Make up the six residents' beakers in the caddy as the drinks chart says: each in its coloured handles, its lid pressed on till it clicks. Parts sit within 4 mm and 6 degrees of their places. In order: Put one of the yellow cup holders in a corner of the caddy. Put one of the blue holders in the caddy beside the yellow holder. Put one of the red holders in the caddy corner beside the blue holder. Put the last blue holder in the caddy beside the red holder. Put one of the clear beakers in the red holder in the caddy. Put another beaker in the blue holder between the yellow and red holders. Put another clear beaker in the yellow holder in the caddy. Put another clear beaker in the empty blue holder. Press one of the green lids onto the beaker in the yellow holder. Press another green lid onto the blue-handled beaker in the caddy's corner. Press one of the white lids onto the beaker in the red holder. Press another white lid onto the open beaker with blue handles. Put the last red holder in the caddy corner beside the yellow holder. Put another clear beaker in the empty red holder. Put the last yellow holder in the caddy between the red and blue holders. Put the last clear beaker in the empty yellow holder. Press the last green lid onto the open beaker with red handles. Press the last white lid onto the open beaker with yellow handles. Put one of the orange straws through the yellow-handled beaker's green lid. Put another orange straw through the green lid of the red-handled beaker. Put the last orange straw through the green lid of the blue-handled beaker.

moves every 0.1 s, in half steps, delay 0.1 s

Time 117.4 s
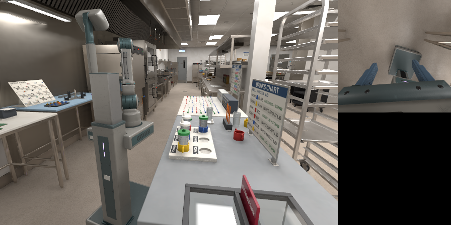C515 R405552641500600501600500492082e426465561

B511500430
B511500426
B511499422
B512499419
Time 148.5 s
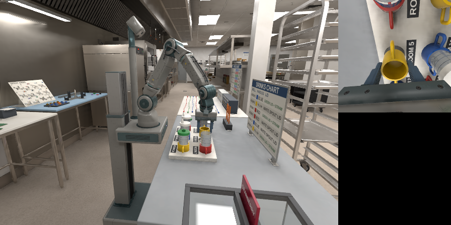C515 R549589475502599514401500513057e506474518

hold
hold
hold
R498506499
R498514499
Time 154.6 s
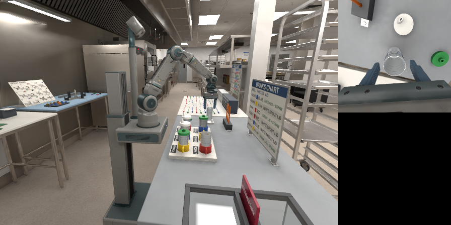C515 R581583584499600500402499478071e511479561

R498516499
R500508500
hold
R500500500
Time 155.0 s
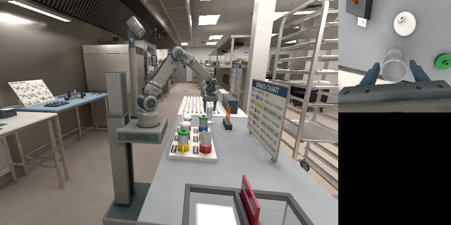C515 R581586584500600500402500478071e511479561

hold
hold
R500500500500500500478
hold
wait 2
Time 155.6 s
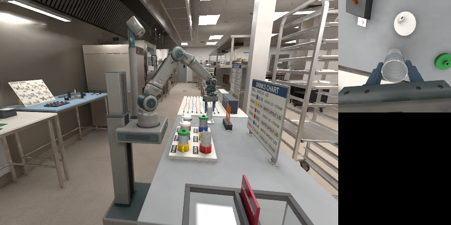C515 R581586584500600500402500478052e511479561

R502490494
R507472487500500500497
R514454473
R525440454
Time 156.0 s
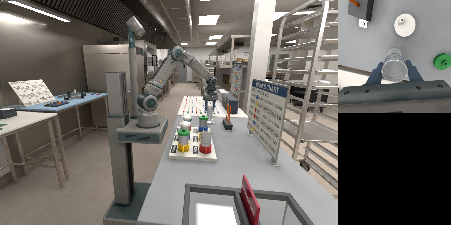C515 R581584583500600500402500478052e510479560

R529436436
R529440423
R517456415
R500478404
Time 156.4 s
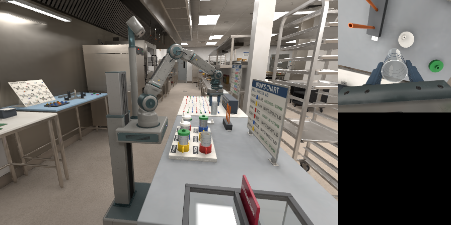C515 R587571570500600500402500478052e509476554

R487492398
R484496397
R481498398
R481500398
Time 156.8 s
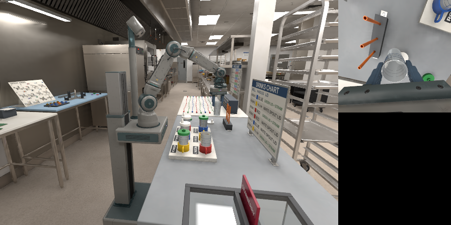C515 R586568549500600501402501478052e506473546

R481500398
R477500398
R472500401
R466500403
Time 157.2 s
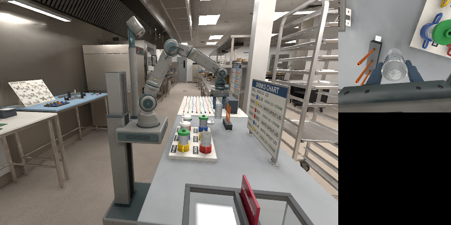C515 R580568524500600500402500478052e503470537

R462498404
R459500405
R458500404
R458500404
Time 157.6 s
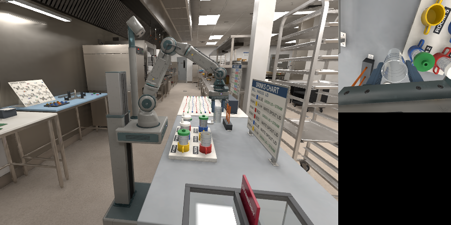C515 R572568503500600500402500478051e499469530

R454496409
R448494414
R438490425
R426488440
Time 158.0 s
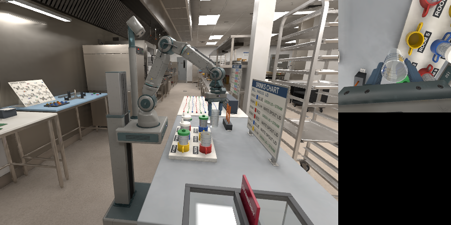C515 R563567485500600500402500478051e497468526

R431496456
R452514473
R476522485
hold
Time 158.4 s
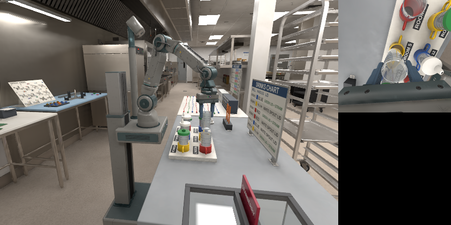C515 R549567475500600500402500478051e491466524

hold
hold
hold
R500510500
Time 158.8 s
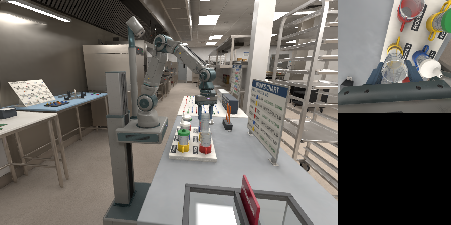C515 R548569474500600500402500478051e491466524

R498518499
R498524499
R500528500
R499536502
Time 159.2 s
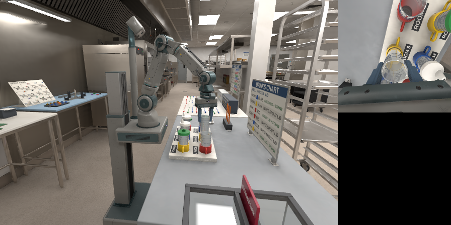C515 R548574474500600500402500478051e493467523

R500542500
R500540500
R500532500
R498520499
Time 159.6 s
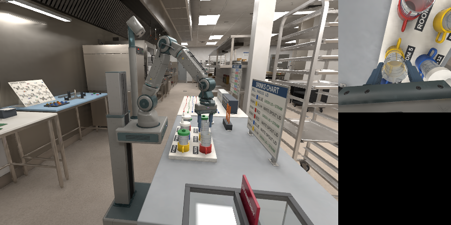C515 R548581474500600500402500478051e497469521

R498510499
R500504500
hold
hold
R500500500500500500528
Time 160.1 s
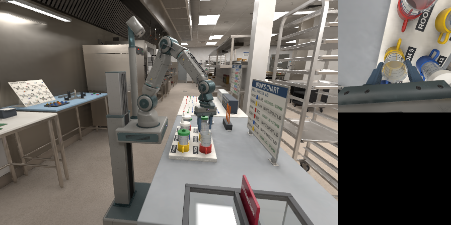C515 R548584474500600500402500478051e499470521

hold
hold
hold
R500488500
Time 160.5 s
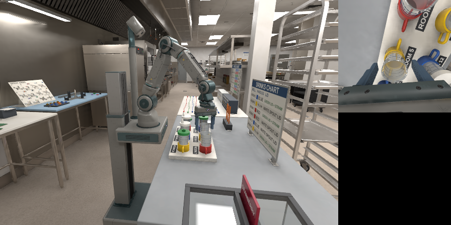C515 R548584474500600500402500478079e499470521

R499468502
R498450518
R497440544
R495446573
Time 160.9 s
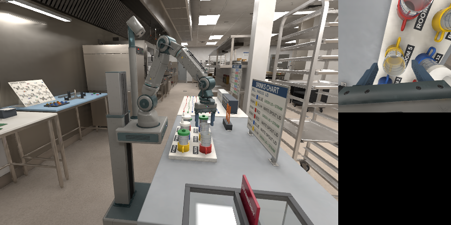C515 R548577476500600500402500478079e494468523

R493462593
R491478603
R490484605
R490490605
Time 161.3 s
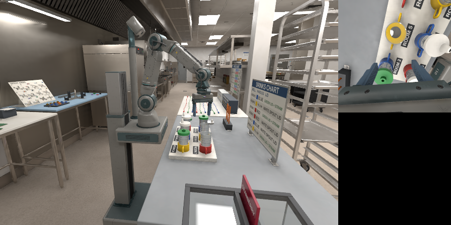C515 R546569494500600500402500478079e481463529

R492494607
R492498607
R492500605
R490506605
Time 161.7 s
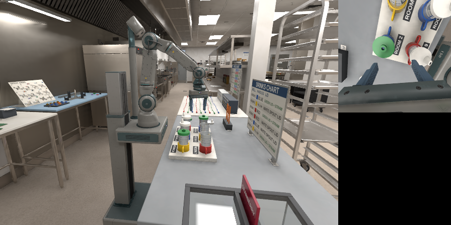C515 R544567518500600500402500478079e472462533

R490514605
R491524603
R492534599
R492542599
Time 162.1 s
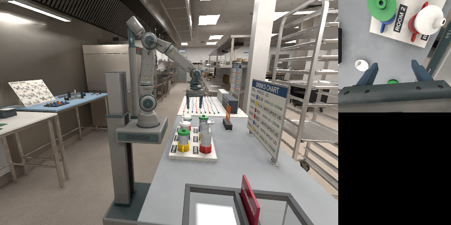C515 R542570541500600500402500478079e470462535

R493544597500500500500
R491544597
R491544597
R492544595
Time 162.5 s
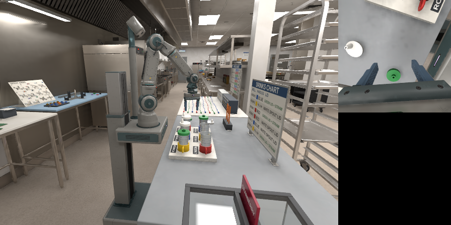C515 R540580562500600499402500479079e479463540

R493546591
R494544576
R495542551
R497530527
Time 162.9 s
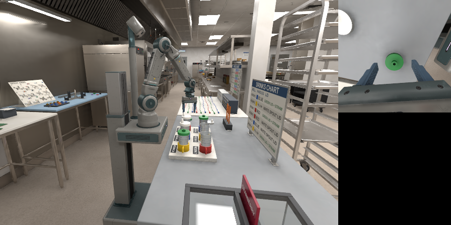C515 R539590581500600499402500478079e489466549

R499514510
hold
hold
hold
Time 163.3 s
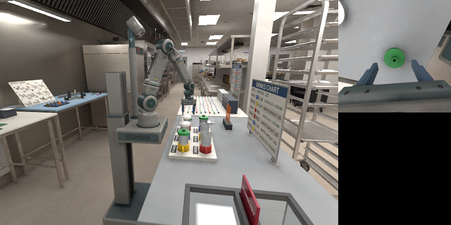C515 R538594585500600500402500478079e492468552

hold
R501512498
R501524496
R501532496
R501534498
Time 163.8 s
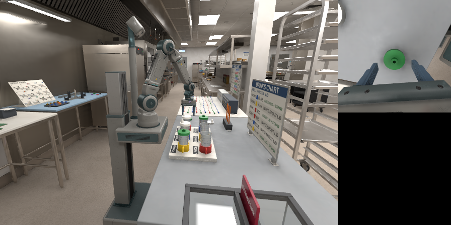C515 R538596585500600500402500478079e494469553

R500530500
R500524500
R498514499
R498506499
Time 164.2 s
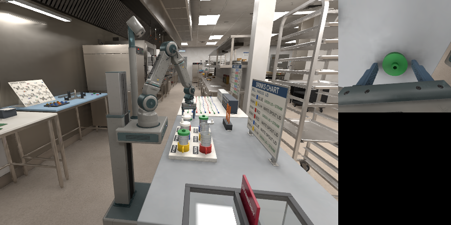C515 R539603585500600500402500478079e499471556

R500502500
hold
hold
hold
R500500500500500500468
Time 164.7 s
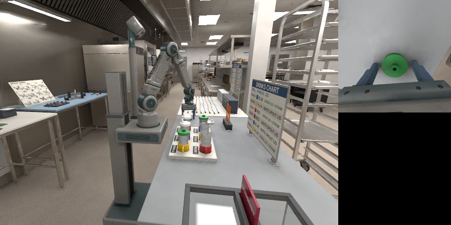C515 R538604585500600500402500478079e500472556

hold
hold
hold
R500490494
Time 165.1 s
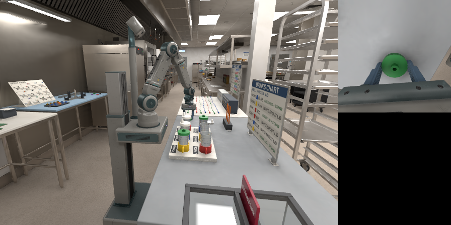C515 R538604585500600500402500478057e500472556

R501472485
R500456464
R502446441
R503442425
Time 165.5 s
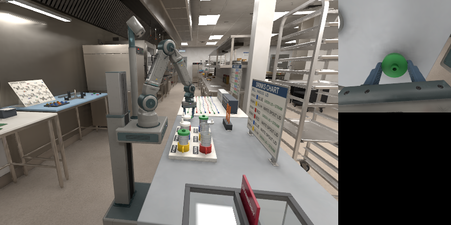C515 R539597579500600500402500478057e495469552

R502440416
R501440413
R501442413
R504442412
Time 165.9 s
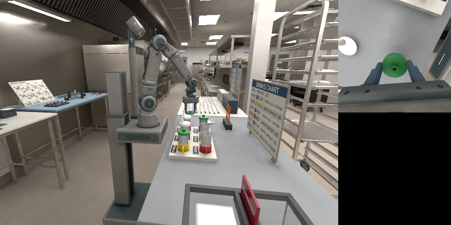C515 R539582558500600500402501478057e478463539

R504442412
R504444412
R502446411
R503456408
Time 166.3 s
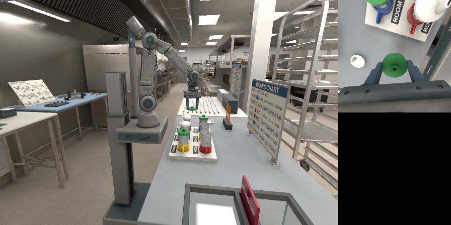C515 R540570539500600500402500478057e467462534

R503474401
R505490396
R503498395
R503500395
